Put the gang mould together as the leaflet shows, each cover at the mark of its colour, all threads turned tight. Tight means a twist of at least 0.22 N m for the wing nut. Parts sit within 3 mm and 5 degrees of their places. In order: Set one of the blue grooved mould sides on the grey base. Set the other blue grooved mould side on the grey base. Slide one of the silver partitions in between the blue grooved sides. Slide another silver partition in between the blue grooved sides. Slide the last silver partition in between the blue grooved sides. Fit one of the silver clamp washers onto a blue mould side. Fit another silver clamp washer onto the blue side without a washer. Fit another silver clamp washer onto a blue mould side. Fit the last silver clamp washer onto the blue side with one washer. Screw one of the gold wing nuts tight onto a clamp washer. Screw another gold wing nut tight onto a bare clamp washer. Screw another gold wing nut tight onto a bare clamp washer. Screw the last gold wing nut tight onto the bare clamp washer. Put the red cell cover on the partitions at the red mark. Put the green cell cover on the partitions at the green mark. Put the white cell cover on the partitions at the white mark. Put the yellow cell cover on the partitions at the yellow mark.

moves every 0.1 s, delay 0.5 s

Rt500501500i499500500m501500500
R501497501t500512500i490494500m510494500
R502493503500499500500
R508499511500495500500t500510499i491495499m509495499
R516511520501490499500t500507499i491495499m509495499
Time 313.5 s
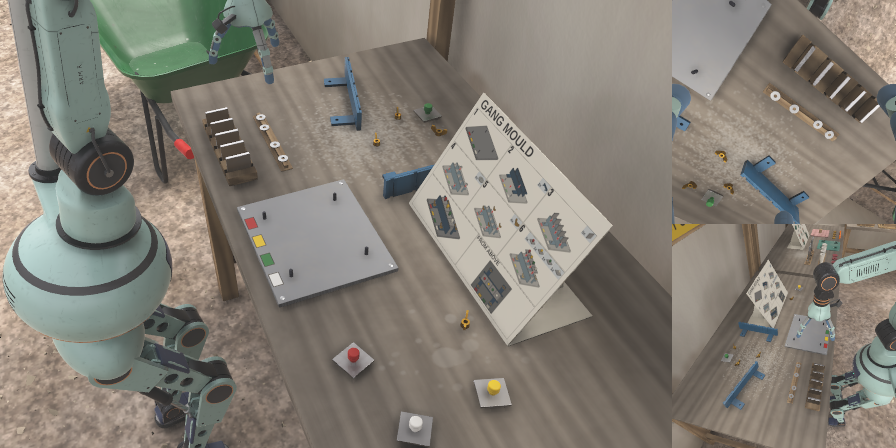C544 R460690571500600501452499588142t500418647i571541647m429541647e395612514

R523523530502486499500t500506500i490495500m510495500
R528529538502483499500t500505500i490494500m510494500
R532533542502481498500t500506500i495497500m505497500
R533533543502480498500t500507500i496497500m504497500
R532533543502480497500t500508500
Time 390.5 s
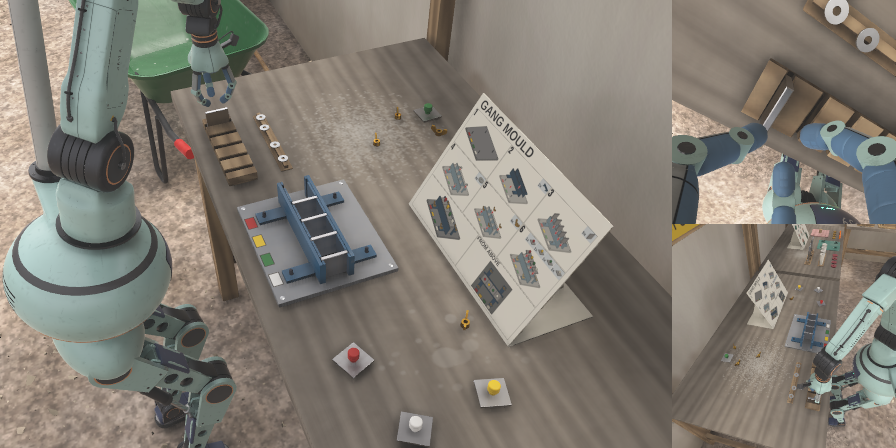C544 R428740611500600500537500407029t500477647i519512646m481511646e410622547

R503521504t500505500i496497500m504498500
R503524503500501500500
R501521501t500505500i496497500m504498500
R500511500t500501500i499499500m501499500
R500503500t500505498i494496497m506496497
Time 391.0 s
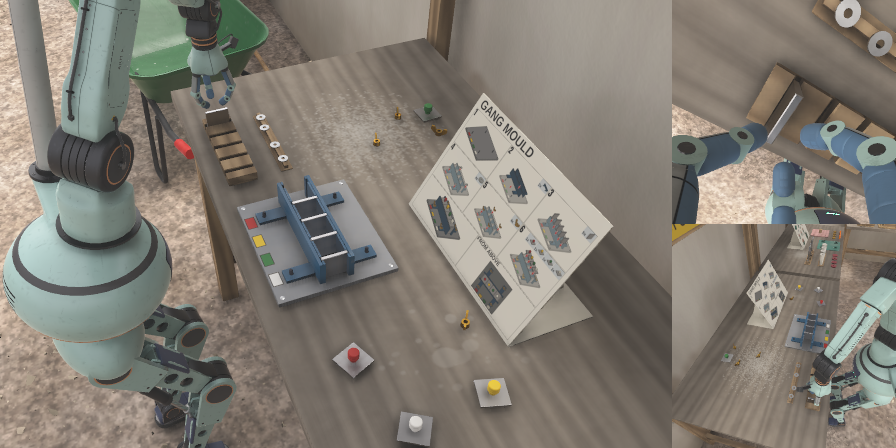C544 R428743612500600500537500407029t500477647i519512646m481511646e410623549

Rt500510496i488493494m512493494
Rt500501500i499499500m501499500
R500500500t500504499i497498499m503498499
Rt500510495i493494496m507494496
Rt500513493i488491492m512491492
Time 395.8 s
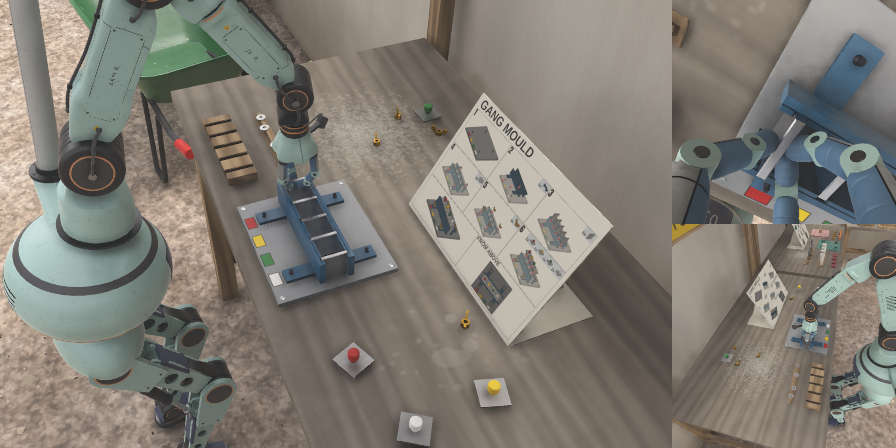C544 R482750541498600506536507407004t500487646i506506643m494506643e427622525

R500501500t500504498i497498498m503498498
Rt500499500i501501500m499501500
Rt500498500i502501500m498501500
hold
Rm499500500
hold
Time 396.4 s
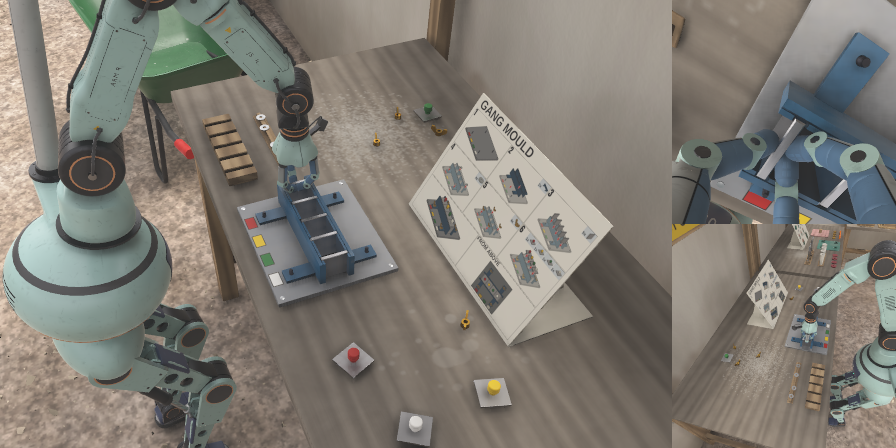C544 R482751541498600506536506407004t500487646i506506643m494506643e428622525

R500500500
R500492501
R499483503500497500500t500495500i507503501m493503501
R496482512500485499500t500486500i518508502m482508502
R493487524500472498500t500486500
R491494534499461498500i512505502m488505502
R490499540499453498500
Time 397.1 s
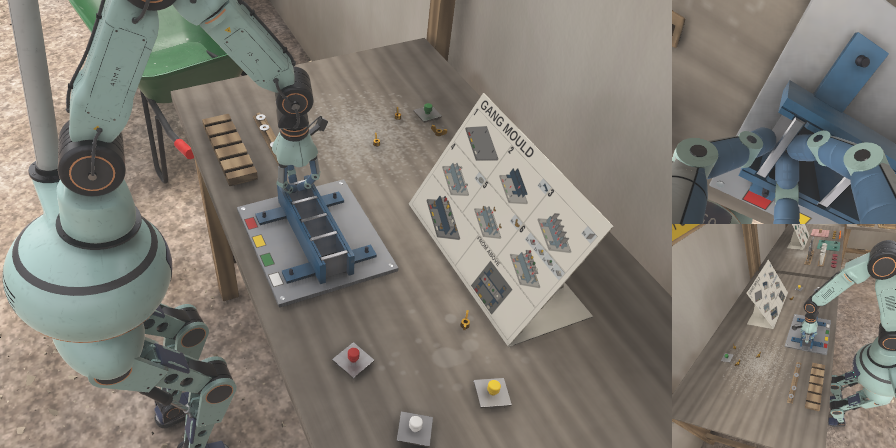C544 R481750541498600506536506407009t500484646i508507643m492507643e428622525

R489501542499451498500
R489502542499450498500
R489502540499452499500i501500500m499501500
R490503539499454499500
R492509532500462500500
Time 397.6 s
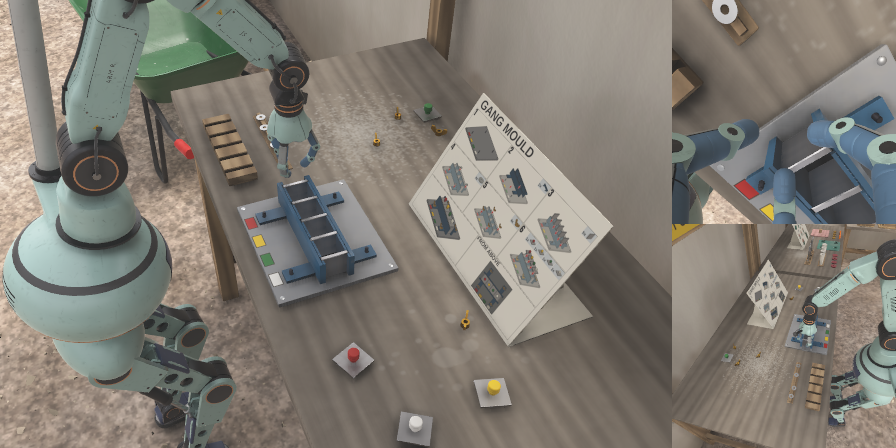C544 R478744553499600504575503434043t500470646i525515646m475515646e422620526

R494515523500473500500
R497518511500486500500
R498517503
R500510500501500500500
hold
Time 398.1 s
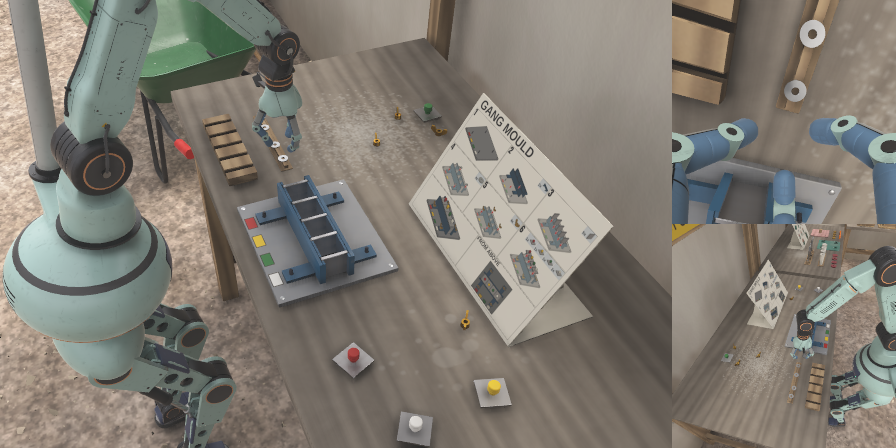C544 R473745575500600500598500520045t500469646i526515646m474516646e423622535

hold
hold
R502506501
R503513502
R503516502
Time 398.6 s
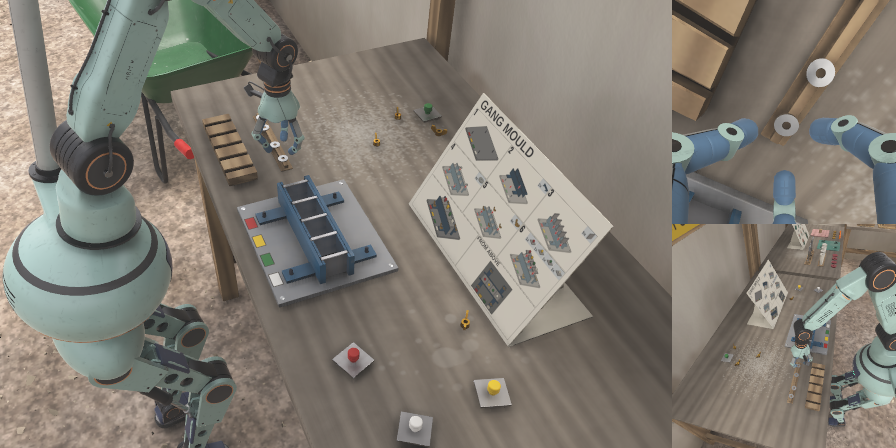C544 R471753580500600500593500538045t500469646i527515646m473516646e427626541

R502516501
R500515501
R500512500
R500506500
hold
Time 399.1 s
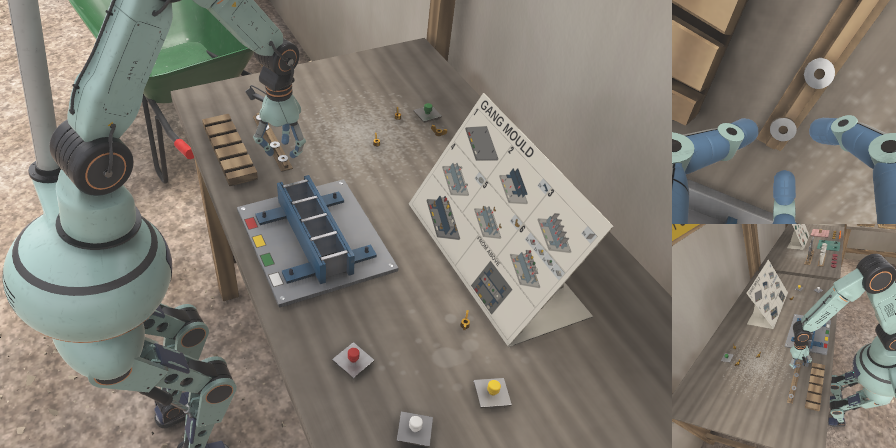C544 R472756580500600500593500537045t500469646i527515646m473516646e429627542

hold
Rt500504500i496498500m503498500
hold
Rm503498500
Rt500504500i496498500m503498500
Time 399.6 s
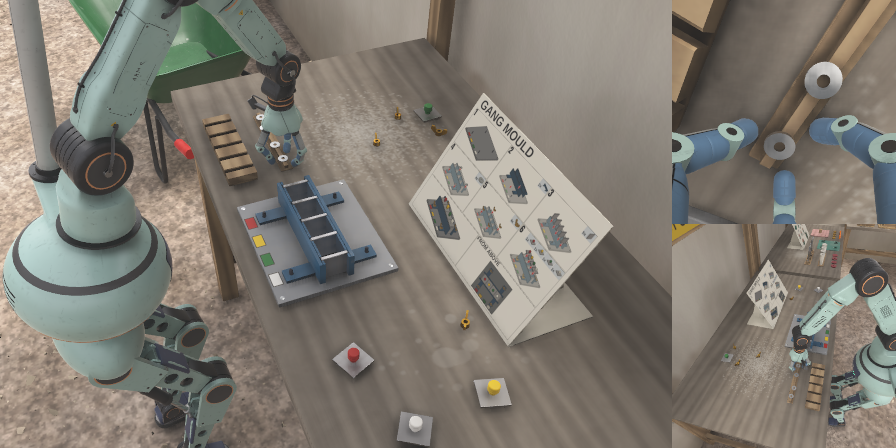C544 R473762581500600500593500537045t500469646i527515646m473516646e432631545

Rm503498500
Rt500504500i496498500m503498500
Rt500504500i496498500m503498500
Ri496498500m503498500
Rt500504500i496498500m503498500
Ri496498500m503498500
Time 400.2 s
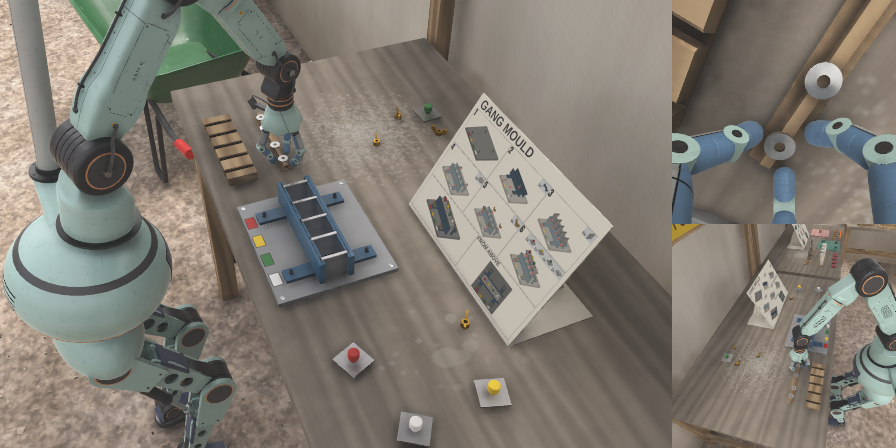C544 R473762581500600500593500537037t500474646i522513646m477514646e432631545

Rt500504500i496498500m503498500
Rt500504500i496497500m504498500
Rt500501500i498498499m502499499
Rt500504498i494496496m506496497
Rt500507496i490494494m510494494
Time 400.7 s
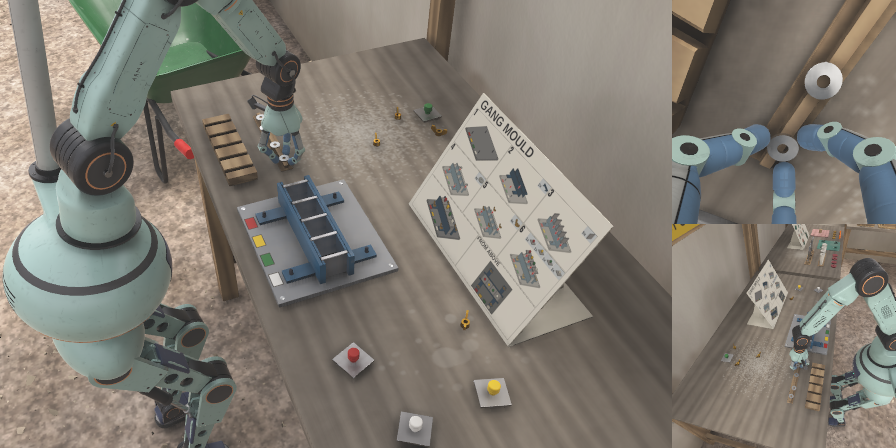C544 R473762581500600500593500537025t500480646i517510646m481511646e432631545

hold
hold
Rt500507497m509495496
hold
hold
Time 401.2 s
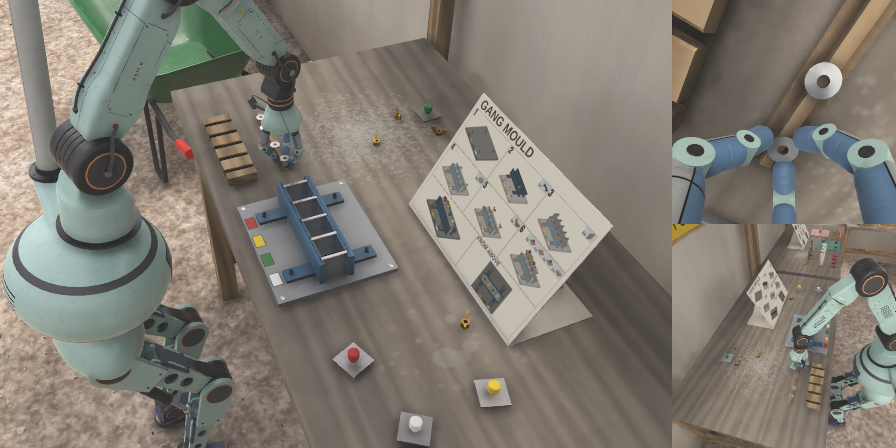C544 R473762581500600500593500537020t500482646i514508646m483510646e432631545

R500489499
R497478497
R487477484t500506498i493496497m507496497
R477482470500500501500
R470487458t500507497m505496498
R470492451499501501500i495496497m504496498
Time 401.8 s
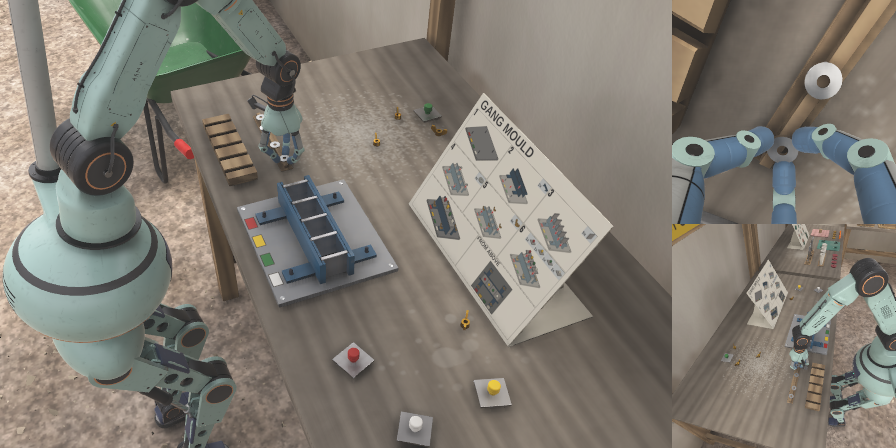C544 R473762581500600500593500537018t500483646i514508646m484509646e432631545

R479493446
R492494443499500502500
R506494442499500502500
R515496445499501502500
R516502455
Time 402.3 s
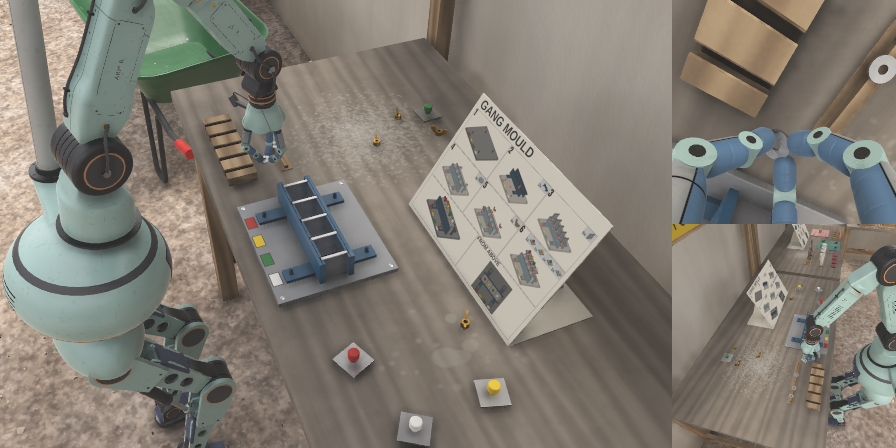C544 R462752566500600501593500537012t500484646i510506644m488507644e421621534

R514509466t500508496i496496498m503495498
R508515482
R503518494
R501512500
Rt500507496i498496498m502496498
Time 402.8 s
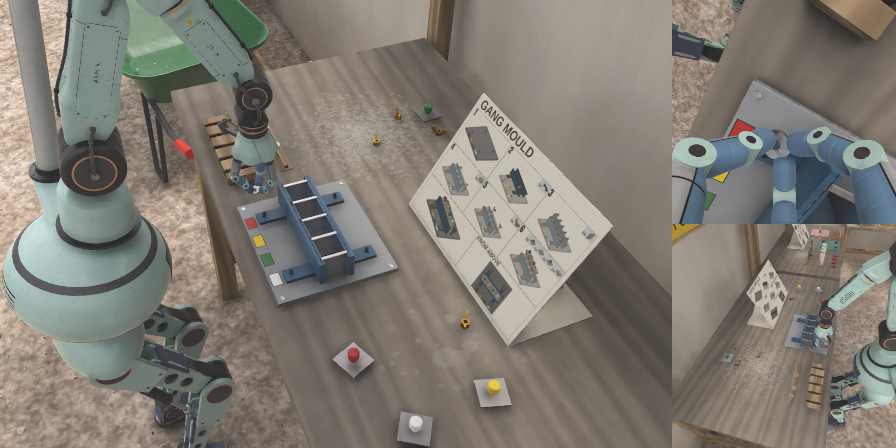C544 R462749536497600501593503536012t500484646i510506644m488507644e413616523

R500501500t500506497i500497499m500497499
Rm500497500
R500500500499500501500i499498499
R503500501498500504500
R505501502497500507500
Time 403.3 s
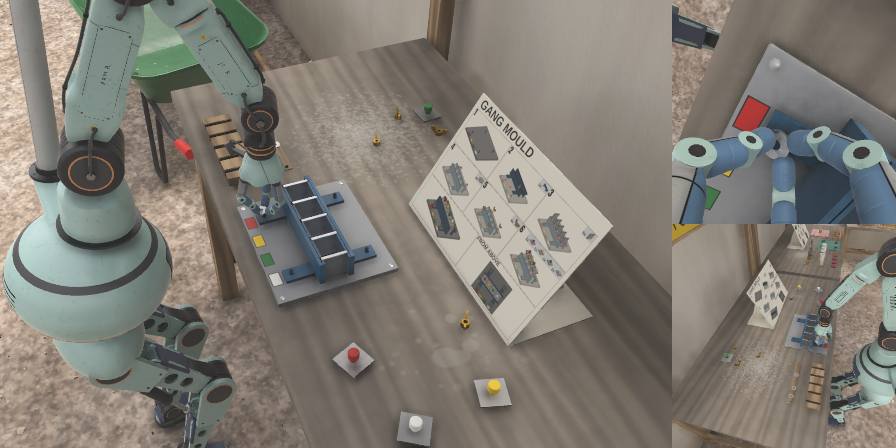C544 R465756529497600500593503536012t500484646i510505645m488507644e421619522

R505502501496500509500
R504503501497500508500
R503503501498500505500
R501502500
R500502500
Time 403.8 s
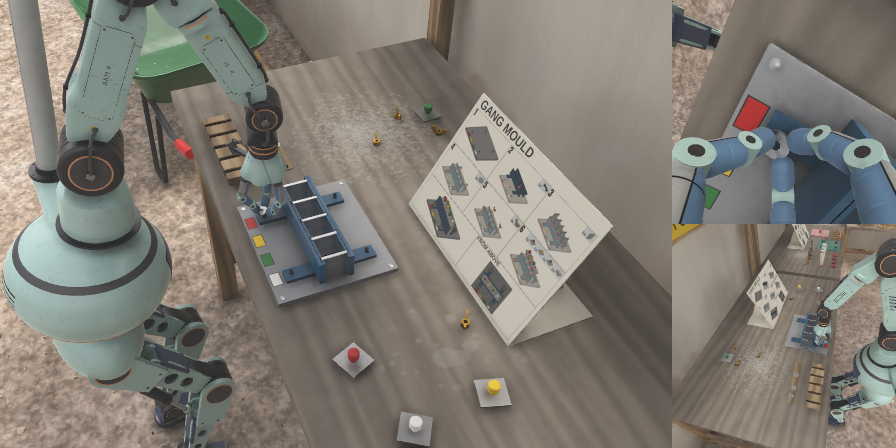C544 R465756529493600497593508536013t500484646i511505645m486507645e423619523

R500503500
hold
R500502500t500504498i495499498m505498497
Rt500505498i494498498m506498497
Rt500507497i493498497m506497497
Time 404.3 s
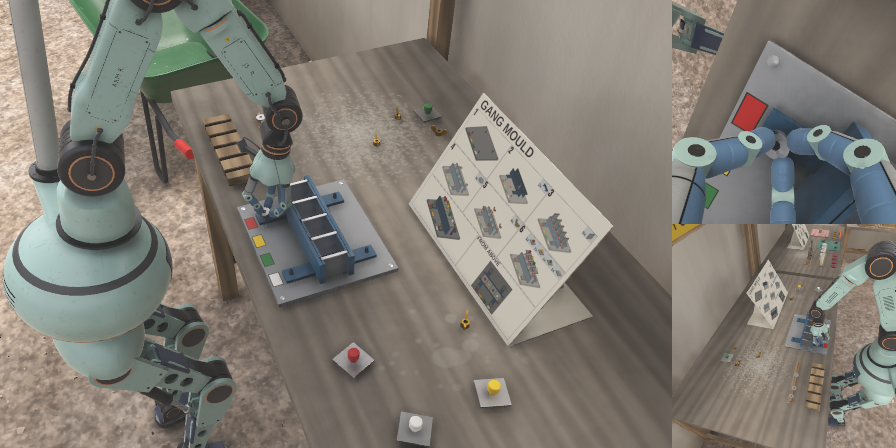C544 R466757529483598493592518535013t500484646i511505645m486507645e429623525

Ri494496497
hold
hold
hold
Rt500505497i496496497m503497498
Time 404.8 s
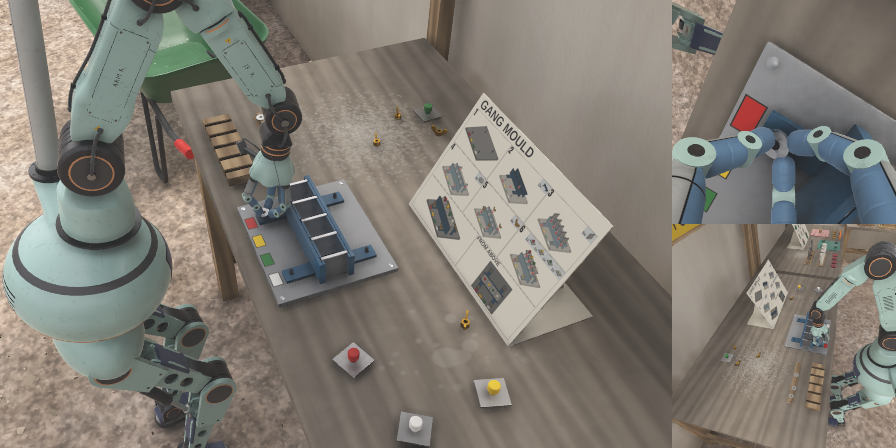C544 R466758530483598494592518535012t500483646i510506644m488507644e430623525

R500501500t500502499i498499499m501499499
Rt500499500i501501500m499501500
Rt500497500i503502500m497502500
Rt500495500i504503500m496503500
hold
R500500500
Ri502501500m498502500
hold
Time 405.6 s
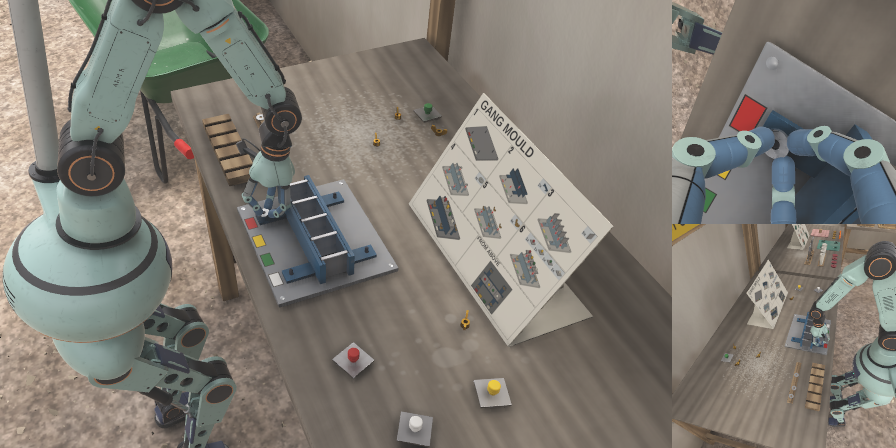C544 R466758530483598494592518535013t500483646i511506644m487507644e430623525

Rm498502501
hold
Ri499500500m499502501
hold
Rm500502500
R499498499
R497493499
R497485499i502501501
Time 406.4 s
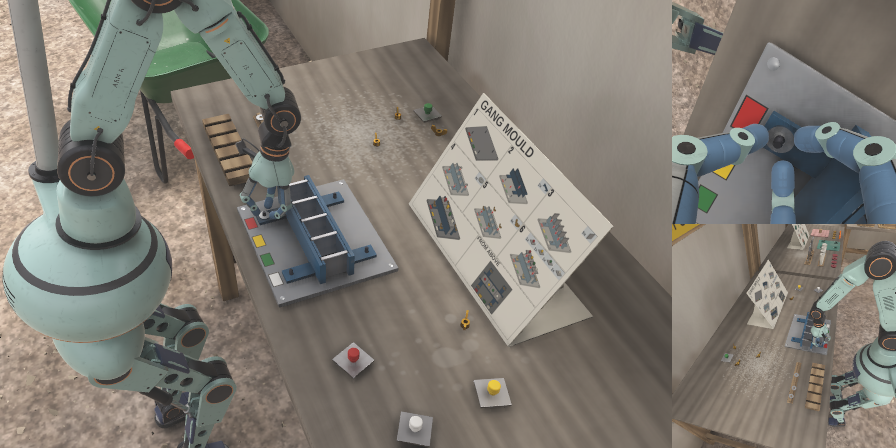C544 R466758529484598494592518535023t500478646i515508644m483509645e430623525

R499478501t500493500i509505501m494503501
R500470507t500491501i511506502m491504502
R500466517501500499500i509505502
R500477534501500497500i505503501
R500491549501500496500m498501500
R501502557502499496500i501501500
R501508558502499496500m499501500
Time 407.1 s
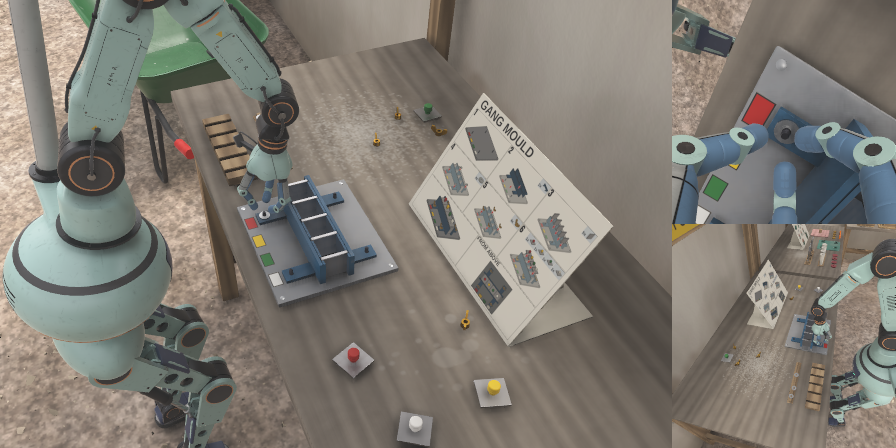C544 R465752529484598494592518535028t500476646i517510645m482511645e424620524

R500510557502500496500
R500511556503500496500
R501511557503500496500
R501511557503500496500
R500509549503500496500
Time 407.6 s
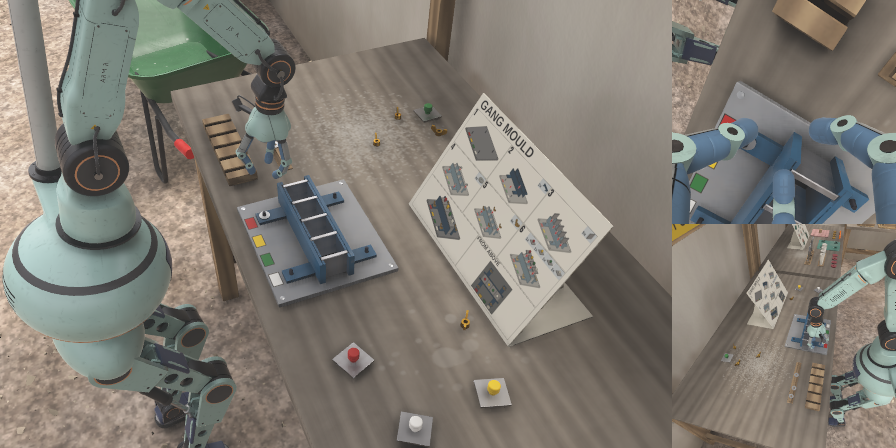C544 R465742550489599495592512536045t500469647i526515647m474515646e417618526

R500509540502500497500
R500511524502500498500
R500513511
R500508503
hold
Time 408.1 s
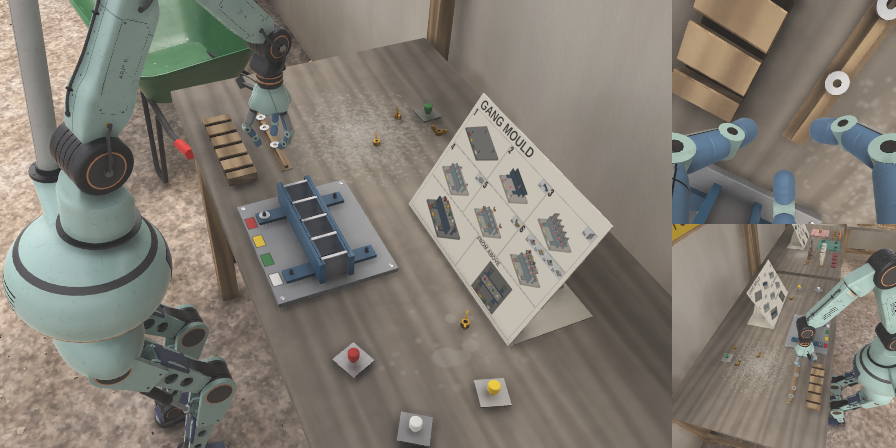C544 R466748581497600498593504537045t500469647i526515647m473515646e423624539

hold
R502507501
R504514503
R503517503
R501516502
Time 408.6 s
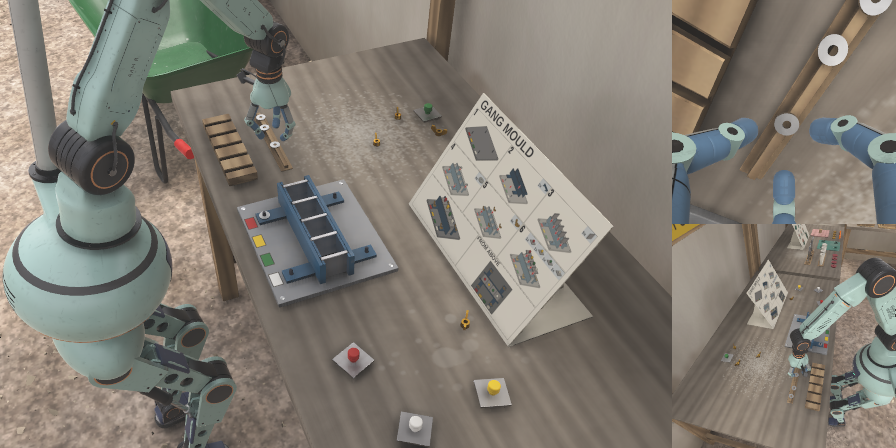C544 R466753593500600500593500537045t500469647i527515647m473515646e426628547

R500515500
R500512500
R500507500
R500502500
hold
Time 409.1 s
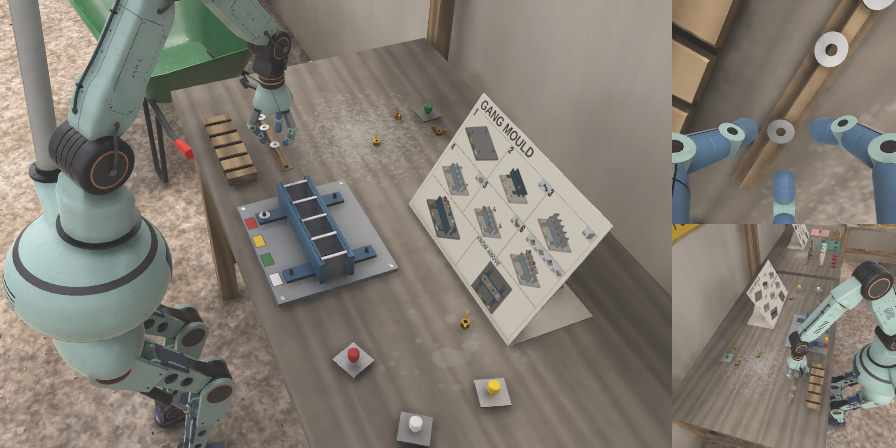C544 R467758594500600500593500537045t500469647i527515647m473515646e429631549

Rt500506500i496498500m504498500
hold
Rt500506500i496498500m504498500
Rt500506500i496498500m504497500
Rt500506500i496498500m504497500
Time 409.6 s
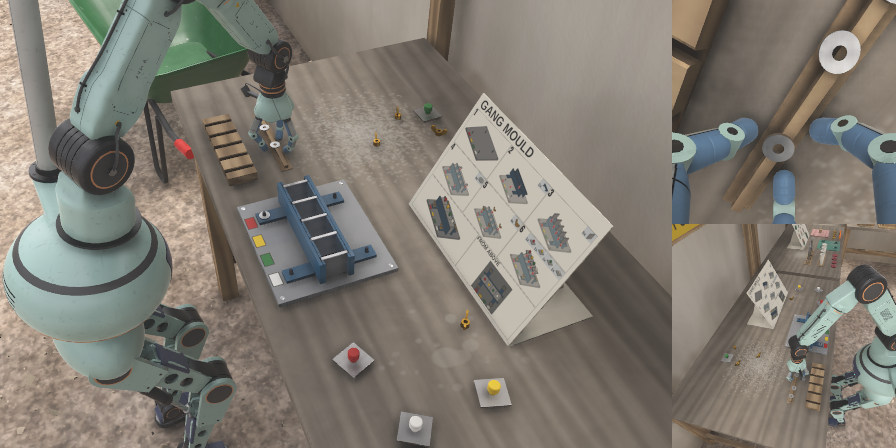C544 R467763594500600500593500537045t500469647i527515647m473515646e431633552

Rt500506500i496497500m504497500
Rt500506500i496497500m504498500
Rt500506500i496497500m504498500
Rt500506500i495498500m504498500
Rt500502499i498499499m502499499
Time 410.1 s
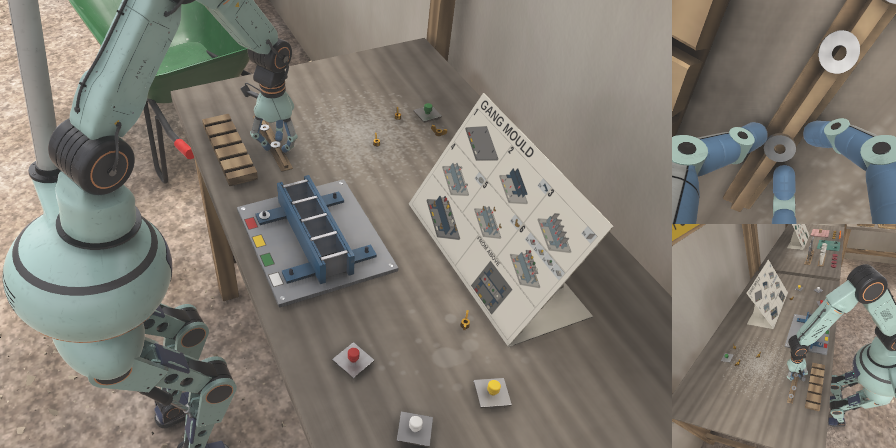C544 R467763594500600500593500537032t500478647i521512647m478512647e431633552

Rt500504497i494497497m506497497
Rt500507496i490494495m510494495
Rt500509496i489493494m512493494
Rt500508496
Rm511495494
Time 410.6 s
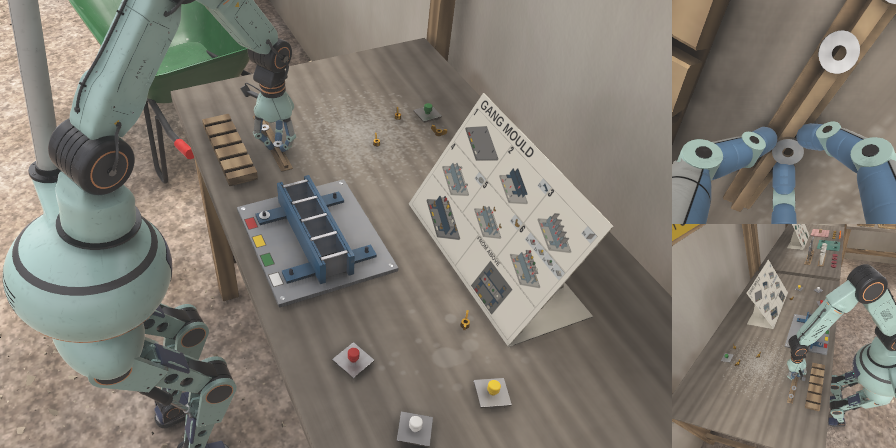C544 R467763594500600500593500537021t500485648i517510647m482510647e431633552

Rm511495495
hold
R500498500
R500489500
R503480497
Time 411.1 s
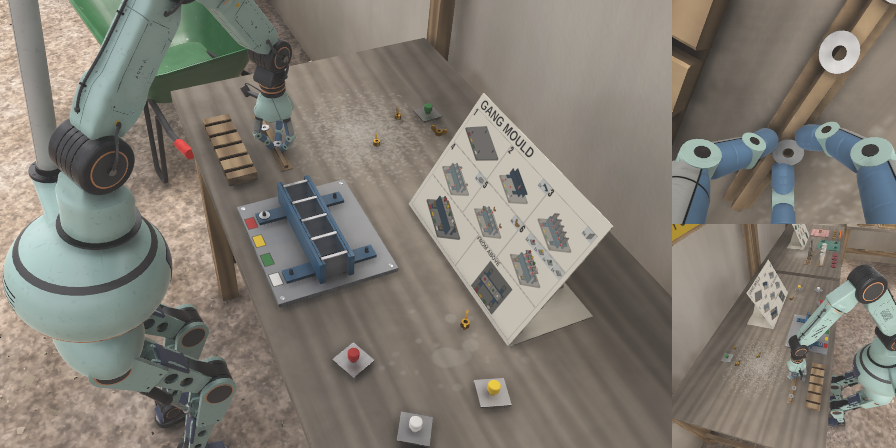C544 R467763594500600500593500537018t500486646i517509646m483509646e431633552

R513479487500504500500t500505498i487496494m512497495
R525483475500508500500
R535490466500511500500
R540495461500513500500i487498495
R541497459499514499500
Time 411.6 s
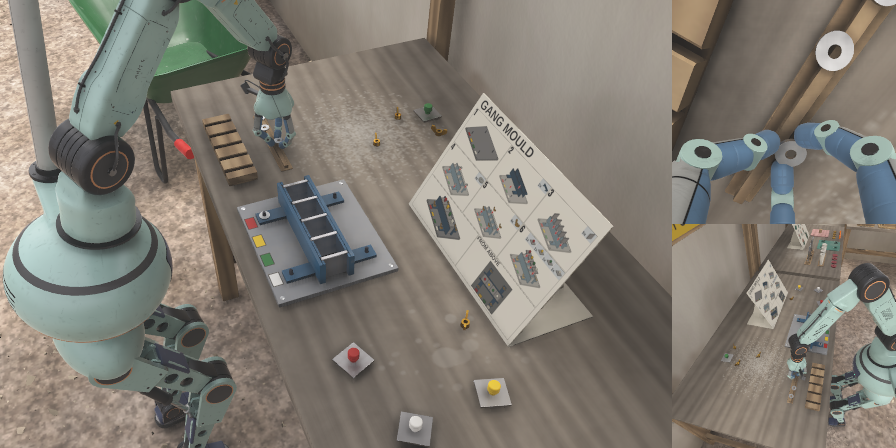C544 R467759594500600500593500537017t500488645i517507646m483508646e430632551

R541497457499515499500
R539497455500514499500
R536497453500514500500
R532497451499514500500
R529497449499514499500t500504498i486497494m513498495
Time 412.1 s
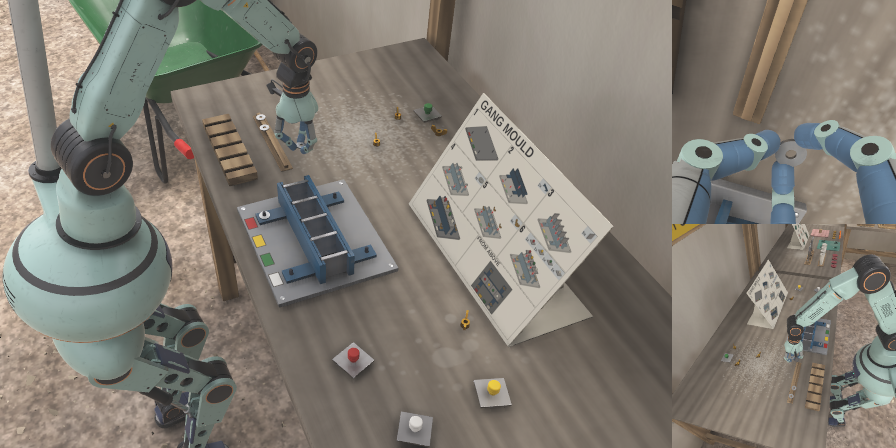C544 R484753577500600501598500519017t500488645i517508646m483509646e432629542

R524497448500514499500
R521497446500514499500
R518497444499514499500t500503499
R515497443499514500500
R514497444500514500500i486497494
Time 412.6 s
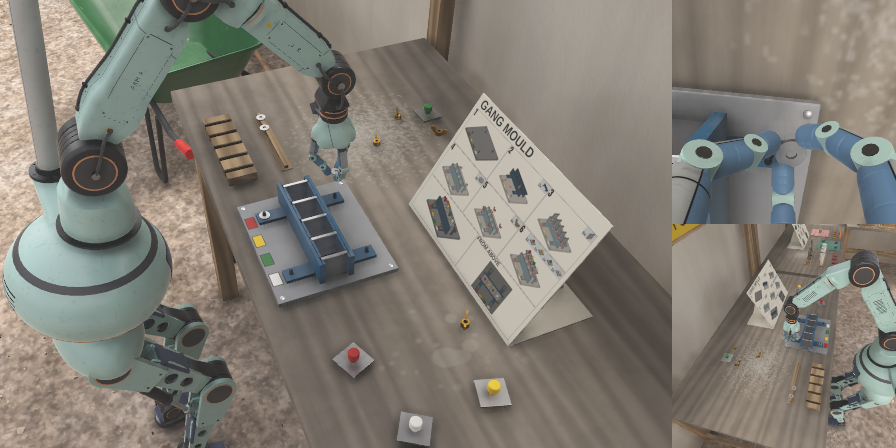C544 R504751551500600501600500492017t500488645i517509646m483509646e440631532

R514498445500514499500m513497494
R511504455499511499500
R507512468499508500500
R504517484
R502518496t500503499
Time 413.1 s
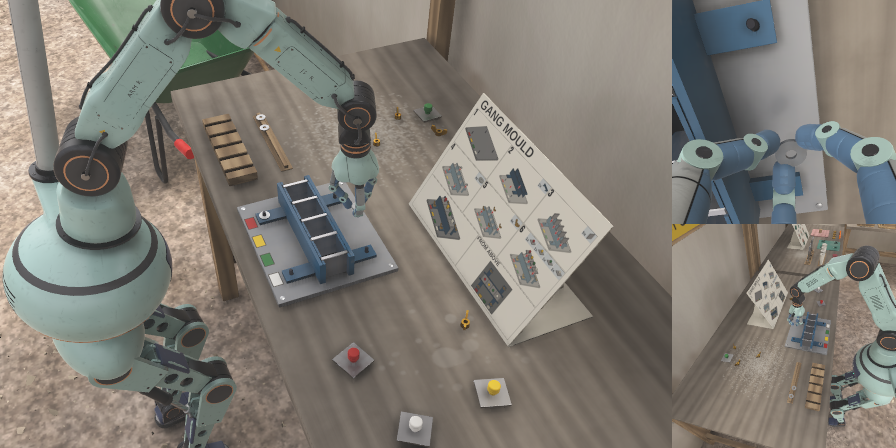C544 R514749520501600501594500465018t500488646i517509646m483510646e445632520

R500511500
hold
R499500500
Ri486498493
hold
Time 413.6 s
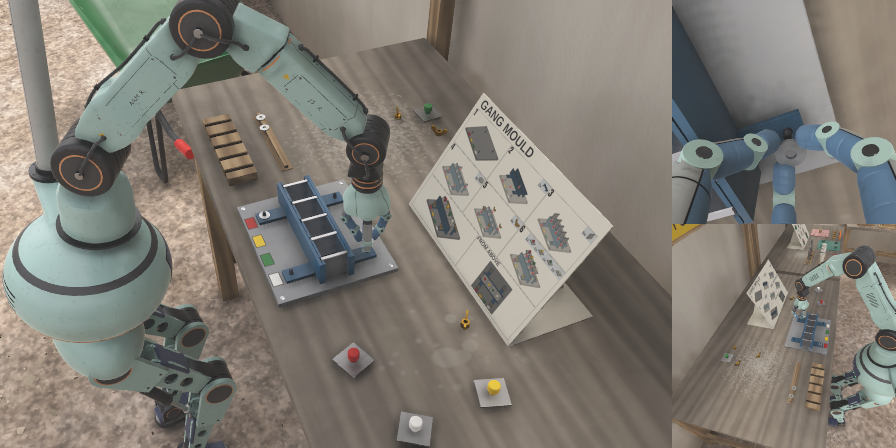C544 R518755502501600501587499451018t500488646i517509646m483510646e450636512

R499502501499500498500t500503498
R498503500499500497500i486497494
R499503500
R500504500t500502499
R500504500m514498494
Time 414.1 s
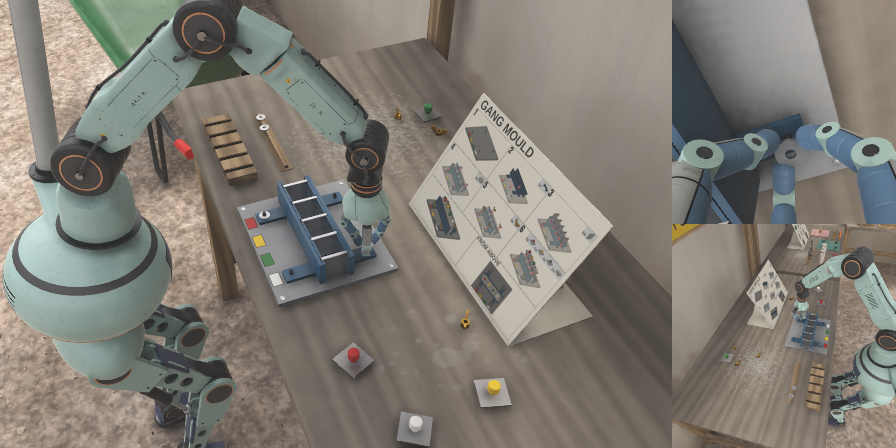C544 R518756502501600500588499452018t500488646i517510646m483510646e452637512

R500503500
hold
hold
hold
R500501500m514497494
